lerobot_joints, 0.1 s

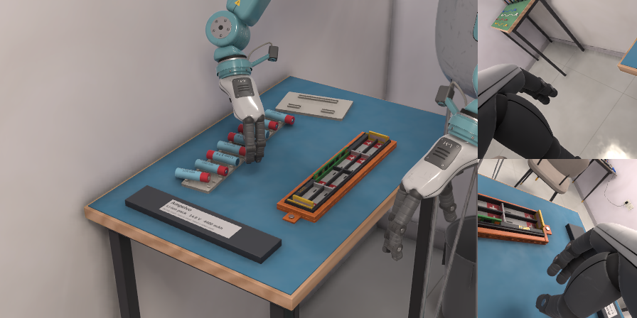R joints -1 66 -44 67 -40 45 61, 248 -451 59, 2 5 -100, 43 90 5, 26, tips 15 26 124, 21 67 125, 4 68 125. L joints 5 6 -65 104 -28 -84 65, 282 -25 134, 0 0 -100, -100 0 0, 96, tips 15 12 123, 21 -106 124, 4 -106 125. Torso joints 488. Base. Camera 957 497 736, -50 -70 -51, -80 60 -3
{"right_j1.pos": -0.6, "right_j2.pos": 65.7, "right_j3.pos": -44.0, "right_j4.pos": 66.9, "right_j5.pos": -40.4, "right_j6.pos": 44.9, "right_j7.pos": 60.6, "right_grip.pos": 27, "right_thumb_x.pos": 15.1, "right_thumb_y.pos": 26.4, "right_thumb_z.pos": 124.0, "right_index_x.pos": 21.1, "right_index_y.pos": 67.3, "right_index_z.pos": 125.2, "right_middle_x.pos": 3.9, "right_middle_y.pos": 67.6, "right_middle_z.pos": 125.4, "left_j1.pos": 5.4, "left_j2.pos": 5.6, "left_j3.pos": -65.1, "left_j4.pos": 103.8, "left_j5.pos": -27.7, "left_j6.pos": -84.4, "left_j7.pos": 64.7, "left_grip.pos": 100, "left_thumb_x.pos": 15.2, "left_thumb_y.pos": 11.9, "left_thumb_z.pos": 123.1, "left_index_x.pos": 21.2, "left_index_y.pos": -105.6, "left_index_z.pos": 124.3, "left_middle_x.pos": 4.1, "left_middle_y.pos": -106.2, "left_middle_z.pos": 125.3, "t1.pos": 488.5, "forward.pos": 0.0, "left.pos": 0.0, "turn_left.pos": 0.0}

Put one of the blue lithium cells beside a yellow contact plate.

{"right_j1.pos": 1.8, "right_j2.pos": 64.2, "right_j3.pos": -43.5, "right_j4.pos": 63.3, "right_j5.pos": -38.8, "right_j6.pos": 41.8, "right_j7.pos": 66.4, "right_grip.pos": 27, "right_thumb_x.pos": 15.3, "right_thumb_y.pos": 26.1, "right_thumb_z.pos": 124.1, "right_index_x.pos": 21.1, "right_index_y.pos": 67.6, "right_index_z.pos": 124.9, "right_middle_x.pos": 3.9, "right_middle_y.pos": 67.3, "right_middle_z.pos": 125.4, "left_j1.pos": 5.4, "left_j2.pos": 5.6, "left_j3.pos": -65.1, "left_j4.pos": 103.8, "left_j5.pos": -27.7, "left_j6.pos": -84.4, "left_j7.pos": 64.7, "left_grip.pos": 100, "left_thumb_x.pos": 15.2, "left_thumb_y.pos": 11.9, "left_thumb_z.pos": 123.1, "left_index_x.pos": 21.2, "left_index_y.pos": -105.6, "left_index_z.pos": 124.3, "left_middle_x.pos": 4.1, "left_middle_y.pos": -106.2, "left_middle_z.pos": 125.3, "t1.pos": 488.5, "forward.pos": 0.0, "left.pos": 0.0, "turn_left.pos": 0.0}
